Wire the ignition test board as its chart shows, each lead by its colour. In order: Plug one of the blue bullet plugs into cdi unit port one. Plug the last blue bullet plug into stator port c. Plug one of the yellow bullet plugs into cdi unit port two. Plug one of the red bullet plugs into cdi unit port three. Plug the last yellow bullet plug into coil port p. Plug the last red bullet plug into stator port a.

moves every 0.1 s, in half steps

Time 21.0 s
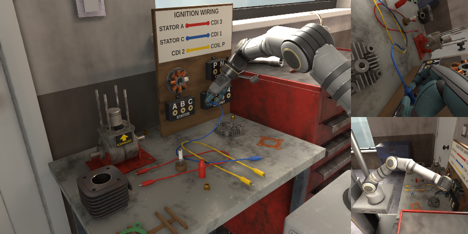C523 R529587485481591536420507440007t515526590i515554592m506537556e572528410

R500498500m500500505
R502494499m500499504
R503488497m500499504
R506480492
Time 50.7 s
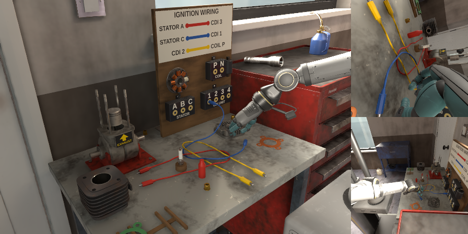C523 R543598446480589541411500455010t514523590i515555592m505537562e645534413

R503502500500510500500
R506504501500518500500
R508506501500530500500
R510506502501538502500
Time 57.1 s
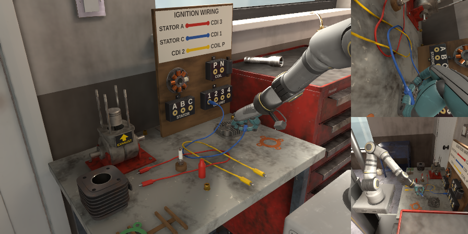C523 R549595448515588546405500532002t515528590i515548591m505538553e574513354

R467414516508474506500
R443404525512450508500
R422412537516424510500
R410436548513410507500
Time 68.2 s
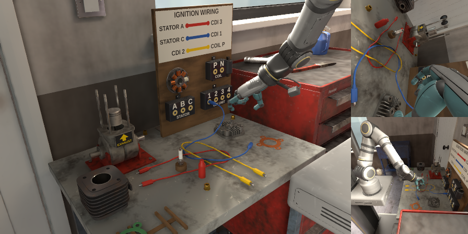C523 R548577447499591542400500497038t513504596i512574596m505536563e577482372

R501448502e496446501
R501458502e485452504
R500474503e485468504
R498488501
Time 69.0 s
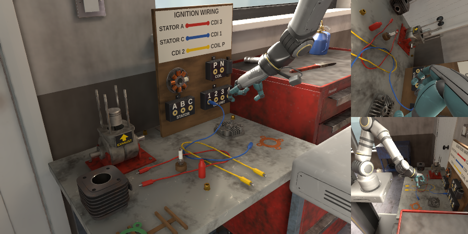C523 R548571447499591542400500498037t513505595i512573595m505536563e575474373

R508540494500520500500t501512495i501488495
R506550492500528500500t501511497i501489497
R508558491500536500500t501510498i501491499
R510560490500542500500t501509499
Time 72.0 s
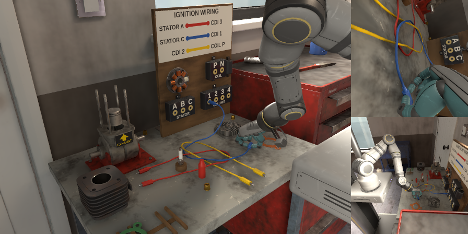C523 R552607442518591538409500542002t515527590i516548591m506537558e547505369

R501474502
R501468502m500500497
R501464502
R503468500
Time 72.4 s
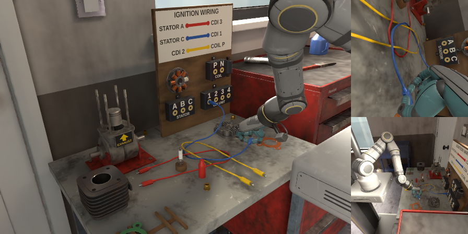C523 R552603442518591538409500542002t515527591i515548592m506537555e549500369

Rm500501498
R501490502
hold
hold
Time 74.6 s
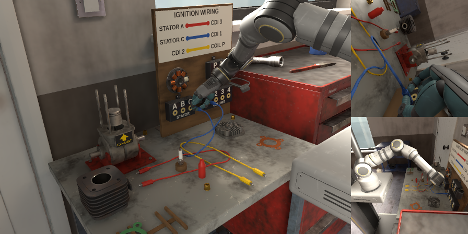C523 R513585467466591525421486441002t514528591i516548592m506538553e554510404

Rt502514492i502487491
Rt501509495i501491494m500501499
Rt501507497i501493496
hold
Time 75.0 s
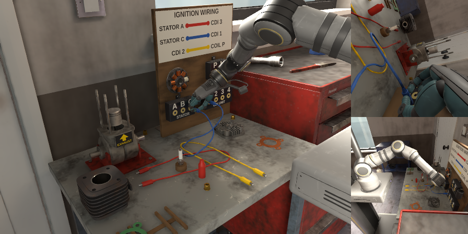C523 R512586468465590525421486441003t514527591i515548592m506538553e554511404

hold
Rt501507496
R501498502
R501498504
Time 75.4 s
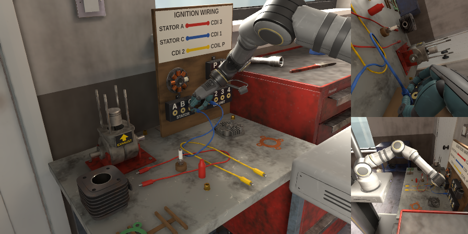C523 R512586468465590525420486441003t515527590i516548592m506539552e554511404

R499500508
R496500511
R494500512
R493500511
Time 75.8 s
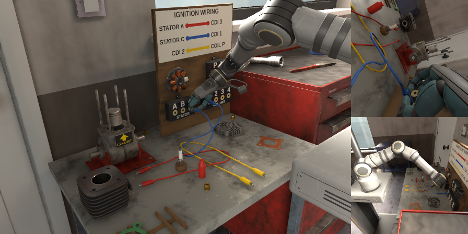C523 R512586469465590525420486441003t515527590i516548592m506539552e554512405

R495500509
hold
R497500505i501493495
R498500504t501509496i501491494m500499501
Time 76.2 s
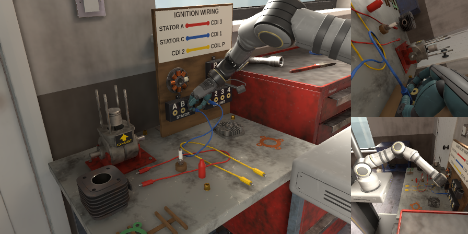C523 R511586470465590525421486441003t515527590i516548592m506539552e555513406

Rt501511495i501490493
Rt501513494i502489493
Rt501514493i502488492
hold
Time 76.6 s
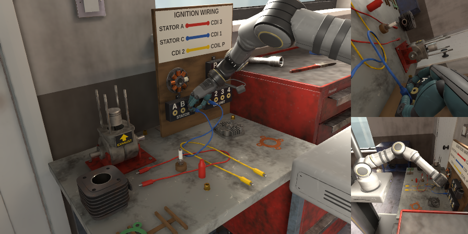C523 R511586470465590525420486441003t516527591i516547591m506538553e555513406

hold
R504498499500500503500t502516490i503487491
R508498494497500505500
R509500492494500508500
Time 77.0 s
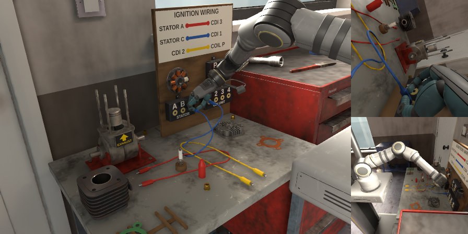C523 R511586470465590525421486441003t516527591i516547591m506538553e555513406

R511500494492500509500
R506500498494500508500
hold
hold
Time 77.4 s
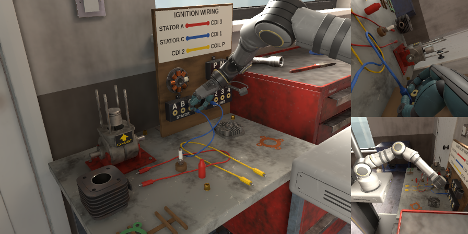C523 R512586469461589522421480442003t516527591i516547591m506538553e556513407

hold
R498498501
R496498501
R493498503
R492500506498500501500
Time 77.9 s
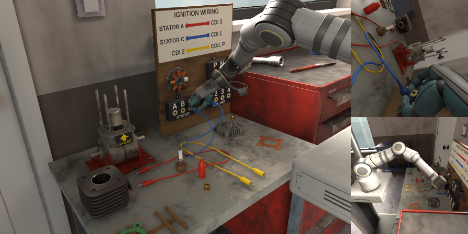C523 R512586469461589522421479442003t516527591i516547591m506538553e556513407

R493498511
R496498511
R496496508
hold
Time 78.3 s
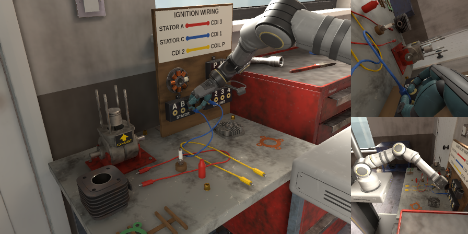C523 R511586470460589521422479442002t517527591i516547591m506538553e556514409

hold
hold
R510498490
R524496473
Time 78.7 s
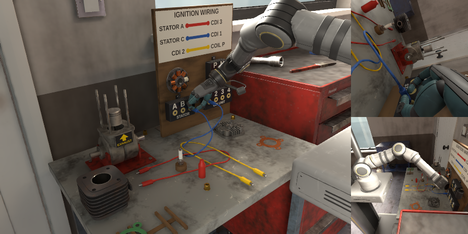C523 R511585470460589521421479442002t517527591i516547590m506538553e556514409

R546498449502504499500t500516490i503488493
R565502431502512499500e486446442
R577510427503534495500t501518490i503486493e484436423
R581518429504556489500t501512495i502490495
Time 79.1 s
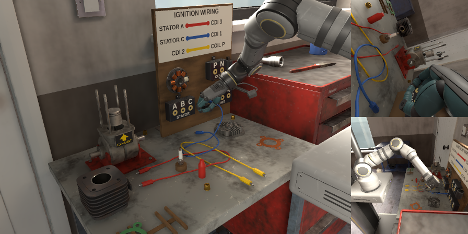C523 R519586462462589524418480446000t516533588i517542588m506538553e554506401

R577522440504570486500t498499503i499502504m500499509
R557518459503556487500t499502502i500500502
Rt499503501
Rt500505497i501495497
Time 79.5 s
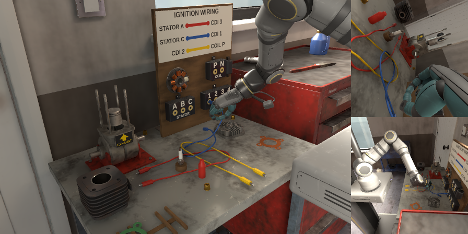C523 R529589454477590536404486474000t515533591i516543592m506536561e554497389

R503502500t501510494i502490494m500500498
Rt501505497i501494497
Rt500502499i500498499m500500497
R499496506t500501499i500500499
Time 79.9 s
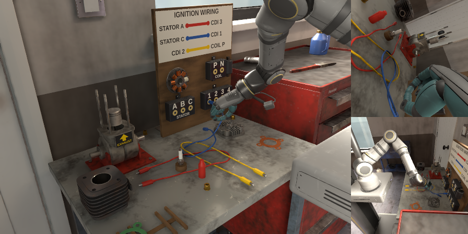C523 R530589454478591536404486476000t515534590i516542591m506536559e554497389

R491484518t500497499i500504500m499500500
R479480535500496490500t500492501i499510501m500500502
R465492555498486463500t500489501i499512501
R456512567497476436500t500491501i498510501m500500502e470562514
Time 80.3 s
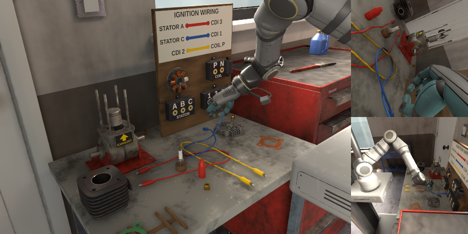C523 R527587458482592535404491474003t515528591i515550592m505536560e554498390

R453534569496470416500t500495500m500500502e461596524
R458546562496470413500i499502500
R466552551497478433500
R475550536499488457500
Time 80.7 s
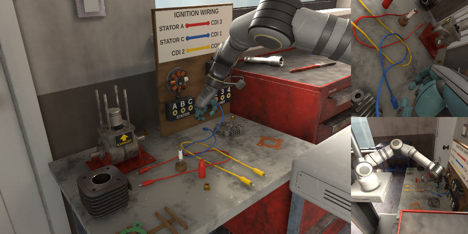C523 R521593468518593532415531458010t514523591i514556592m505536562e548513395

R485536520
hold
hold
hold
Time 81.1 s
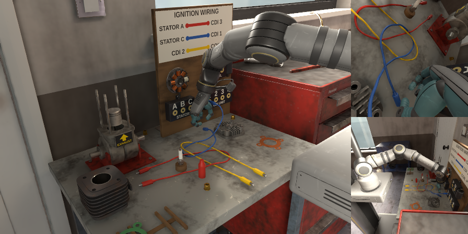C523 R520598470525591533418538457010t514523591i514556592m505536562e548519398

hold
R503508503498500501500t500501500i500499500
R507520505
R509534508497502503500
R512542511
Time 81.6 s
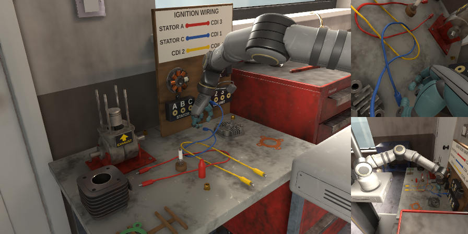C523 R520600471525591532418537456009t515524591i514555592m505536562e548521399

R509542511
R508536509
R505524506
hold
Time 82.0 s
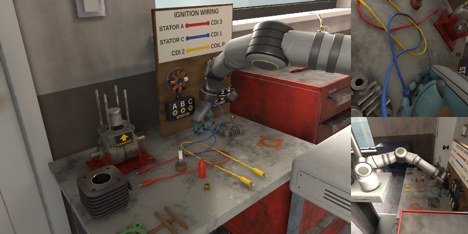C523 R521606472524592531418536457009t515524591i514555592m505536562e549524402

R504504502
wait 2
Ri500500499
Rt500501499i500498499
R501498502t500506497i501493497m500500499
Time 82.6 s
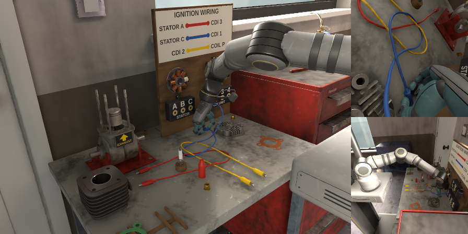C523 R522607472524592531417536457009t515524591i515555591m505536562e549524402

Rt501510496i502490496m500500497
Rt502514493i503486493
Rt501513494i502489494m500500497
Rt501513494i501488494m500500497
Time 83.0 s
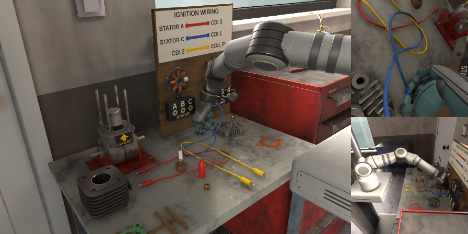C523 R522607473524592531418536457001t515529588i518549590m506536559e549524402

R500496500i500488494
R500490497i501487493m500500497
R499482496t503512494i499487492
R498472494i500486492m500500497
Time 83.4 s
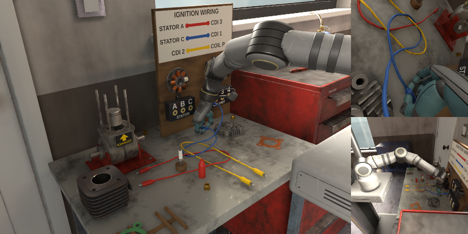C523 R522606472524592531418537457000t513531589i517549591m506536556e549524402

R494462492
R491452489
R494456489
R497468493t503513493m500501499
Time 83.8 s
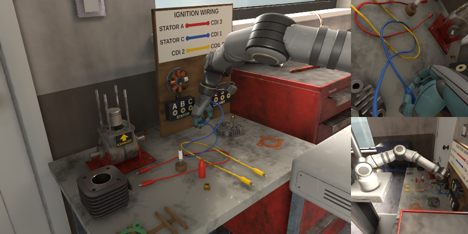C523 R520599471524592531417536457000t514530589i516549591m506536554e549520399

hold
hold
hold
hold
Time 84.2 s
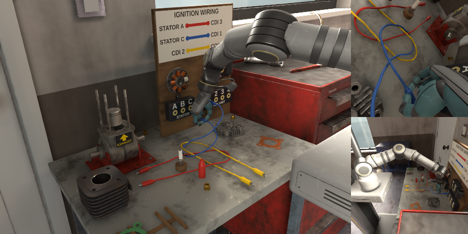C523 R520597470524592531418537457000t515530589i516549591m506537553e549519399

R504480499
R511462494500502503500
R534450475506514513500
R561454451513530528500e500410420
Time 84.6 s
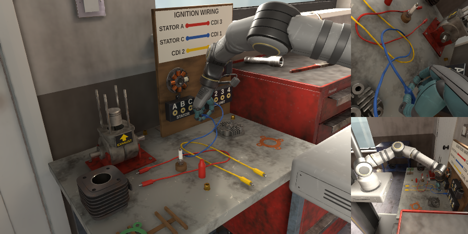C523 R521593470523592531416535458000t515530589i516549591m506537553e549515397

R584474432520552543500e509396403
R595496423523568551500e518402405
R603518421522582549500e522424415
R609534419518588542500e512454423
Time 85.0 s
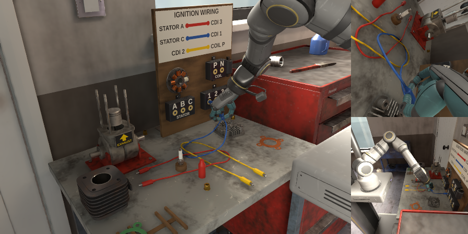C523 R535591457509592538401511497000t515530589i516549591m506537553e550499382

R609552422514584530500e497490430
R600564426510574518500e484520439
R578568447506550508500e476542461
R550562467503528503500e472552481
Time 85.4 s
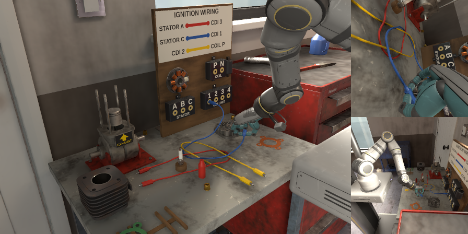C523 R550601446514591538406500534000t515530589i516549591m506537553e549500372

R526550487
R510540497
R503530500
R500522500t502510495i501489493
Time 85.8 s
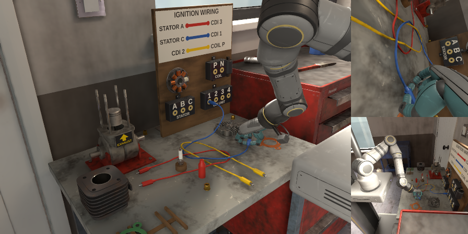C523 R552607445514591538407499536000t515530589i516549591m506537553e546507372

Rt501503499i500496498
Rt500499500i499500500
Rt500499500i496502500
Rt500499500i498502500
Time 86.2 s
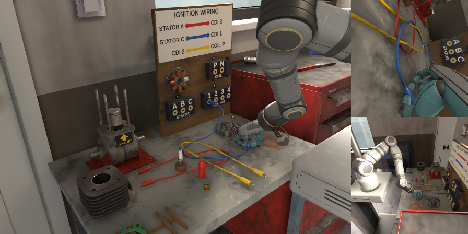C523 R552608445514591538407499536003t514528590i516550591m506537553e545508372

Rt500498499i499503500
Rt500498500i500503500
Rt500498500
R501500502t500499500i500502500
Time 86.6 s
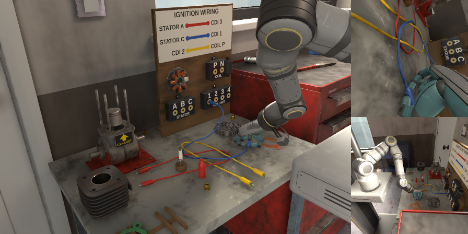C523 R552608445514591538407499536006t514526589i516553591m506537553e545508372

Ri500502501
hold
hold
hold
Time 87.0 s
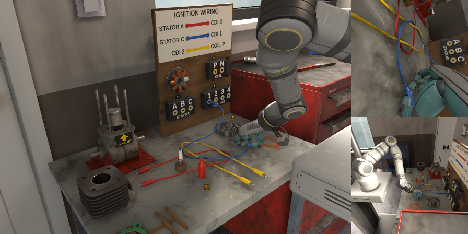C523 R552608445514591538407499536007t514526589i516553591m506537553e545508372

hold
R501498502
R500498500t500501501i498499501m500499509
Rt500504501i499496501
R500498500
Ri500495500
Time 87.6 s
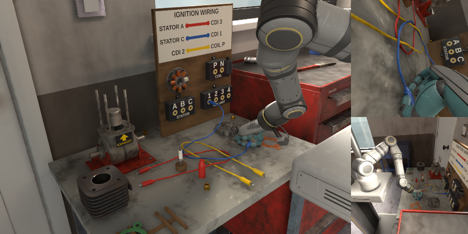C523 R552608444514591538407499536003t514528590i515551592m506536561e545508372

Rt500498500i500499499
Rt501501499i501497498
Rt501504497i501494496m500500498
Rt501507496i501493496m500500497
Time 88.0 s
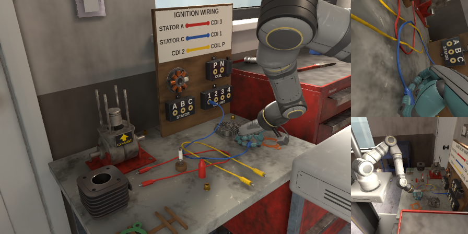C523 R552608444514591538407499536002t515528590i515549591m506536562e545508372

Ri501494497
Rt501507497i501494497m500500497
Rt501505499i501496499m500500497
Rt500503500i500498500
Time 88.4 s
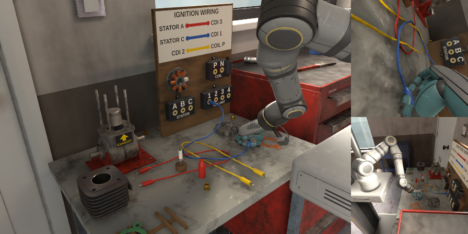C523 R552608444514591538407499536002t515528590i515549591m506536558e545508372

Rt500503499m500500497
Ri500497499
Rm500501498
hold
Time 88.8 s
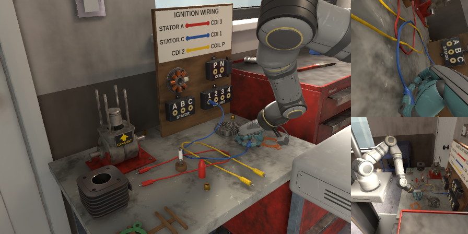C523 R552608444514591538407499536002t515529590i515549592m506537554e545508372

hold
R501492502
R501482502t500504498i501496498
R498466504
R495450509m500500499
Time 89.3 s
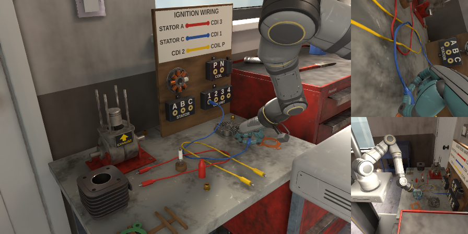C523 R552605445514591538407499536002t514529590i515549592m506537554e546506372

R479428522501492502500e531442493
R466410538505480503500
R449400554513456507500
R436400567519434510500
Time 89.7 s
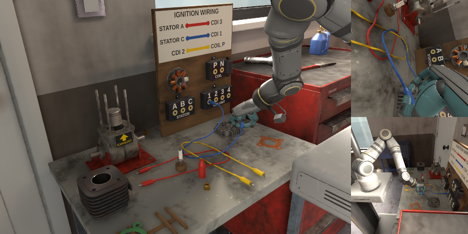C523 R548593449509591541404497528002t514529590i515549592m506537553e551496372

R425406576519416508500i501495498e510492564
R418416574515406503500t501505498i501494498e502510576
R406438556505402493500t501506497i501493497e495528573
R396466533494404487500t501508497e491542574
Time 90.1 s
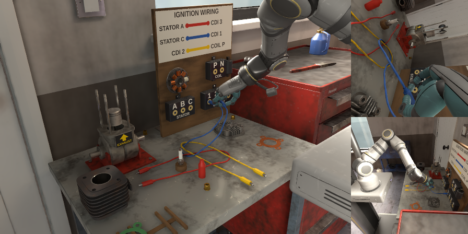C523 R534579461485586548402494480002t514529590i516549592m506537553e552496382

R391506527488418482500t501509496i501492496e487564580
R397538532486434483500i501491495m500501499e488582584
R419552537488460489500
R444548535
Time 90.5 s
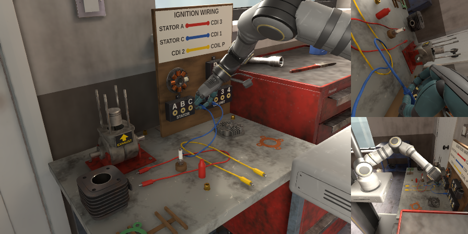C523 R516583466477591533419500442002t514529590i515549592m506538553e551507395

R471532524
hold
R497504505501500502500
Rt501506497i501494497
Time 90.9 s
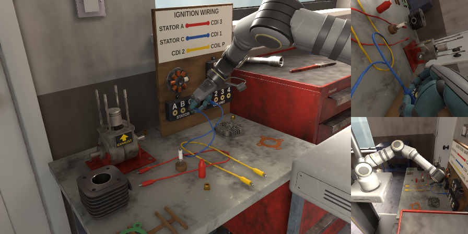C523 R513586468476592532419500441002t514529590i515549592m506538553e551512399

Rt501504498i501496498
hold
Rm500499501
hold
hold
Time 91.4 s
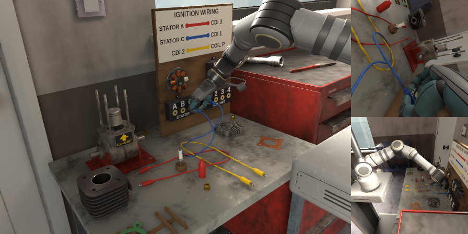C523 R513586468476591533419500441002t515529590i515549592m506537553e551512399

hold
R501500504t501506497i501494497
R499502508500498500500t501507497
R499502511t501508496i501493496
R494500512m500501499
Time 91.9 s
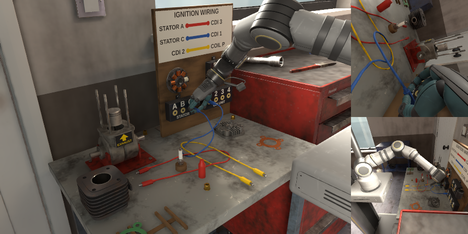C523 R513587469476591532420500440002t514529590i515549592m506537553e551513400

R493498511
R492498509
hold
R497498505t502509496i502491495
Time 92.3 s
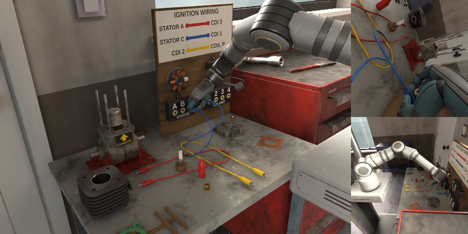C523 R512587470476592532420500440002t515529590i515549592m506538553e551514401

Rt501511495i502490494
Rt501513494i502488493
Rt501514493i502487492
Rt501515492i502485491
